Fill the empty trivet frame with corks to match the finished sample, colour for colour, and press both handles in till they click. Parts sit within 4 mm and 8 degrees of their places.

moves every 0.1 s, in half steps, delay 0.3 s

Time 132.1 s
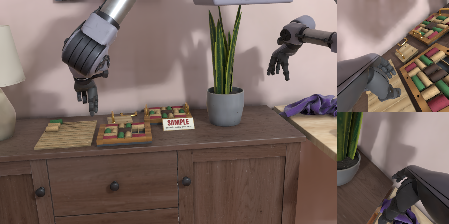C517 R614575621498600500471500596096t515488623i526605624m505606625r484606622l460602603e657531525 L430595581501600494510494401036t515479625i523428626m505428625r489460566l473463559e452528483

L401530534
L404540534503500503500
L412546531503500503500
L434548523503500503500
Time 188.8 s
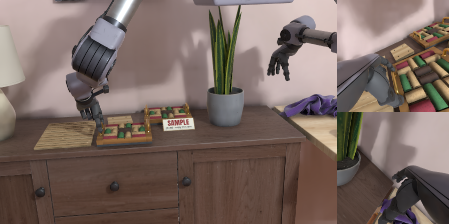C517 R614575621499600500471500596096t515488623i526605624m505606625r484606622l460602603e657531525 L438608578520598504519500402045t515495624i524413626m505456569r488459561l473462555e459532481

L541436479t500506500i501495500m500500503r500501503l500500502
L561438470t500508500i501492500m500500504r500501504l500501503
L569440467t500509500i501490500m500500503r500501503l500501503
L572442467t500508500i501492500m500500502r500500502
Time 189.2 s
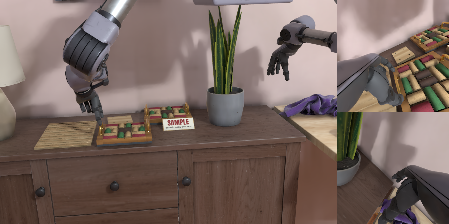C517 R613575621498600500471500596096t515488623i526605624m505606625r484606622l460602603e657531525 L439600578520598505519501402043t515493624i524414626m505456569r488459561l473462555e454526477

L567450470m500500502l500500501
L553460474r500500501
L535472483
L516486493
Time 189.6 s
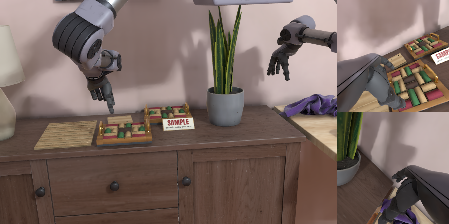C517 R614575621499600500471500596096t515488623i526605624m505606625r484606622l460602603e657531525 L452587572520598505520501402059t515504624i525403626m505456573r489460565l473463559e453517467

hold
hold
L500500500
hold
